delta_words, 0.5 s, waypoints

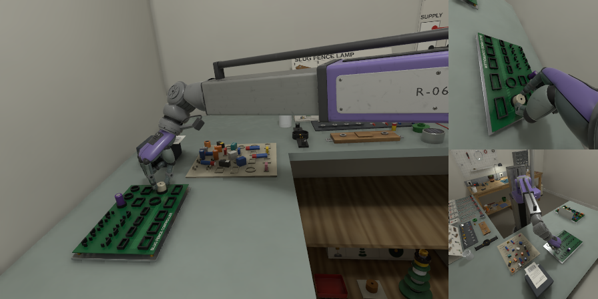R -200 332 626, 0 100 -1, -80 -1 -60, 1, tips 15 32 121, 16 66 123, 7 32 71, -8 28 64, -17 31 56. Base. Camera 376, -4 38 93, 99 10 0

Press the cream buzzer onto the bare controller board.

R right 1 down 7 tipaway 0 close 1t504521492i503477493m500501500r500500500l500500500 B500500500
